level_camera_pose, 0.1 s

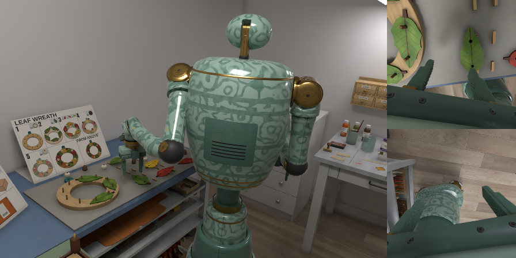R 467 741 1420, 0 100 0, 97 0 -26, 110. L -237 648 1223, 0 100 -1, 87 1 49, 65. Base. Camera 1530, 2 33 94, 100 -6 0
R617685605500600500597500474110 L441662556500600499587501549065 B500500500

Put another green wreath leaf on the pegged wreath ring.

L446666563500600500569500572065
